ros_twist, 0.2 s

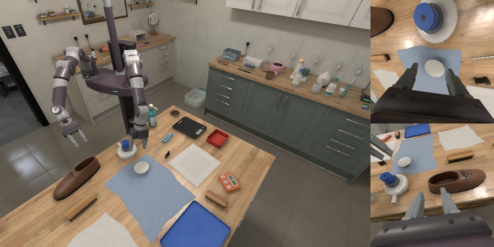R 615 122 150, 31 70 -64, 92 -39 1, 42. L 528 429 127, 33 -7 -94, -70 65 -30, 70. Base. Camera 1187 881 960, -74 -19 -65, -28 96 3

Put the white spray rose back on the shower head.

right_twist: {linear: {x: 0.000, y: 0.000, z: 0.000}, angular: {x: 0.00, y: 0.00, z: 0.00}}
right_gripper: {position: 0.042}
left_twist: {linear: {x: 0.018, y: 0.044, z: -0.051}, angular: {x: -0.79, y: -0.08, z: 1.91}}
left_gripper: {position: 0.070}
cmd_vel: {linear: {x: 0.000, y: 0.000}, angular: {z: 0.00}}
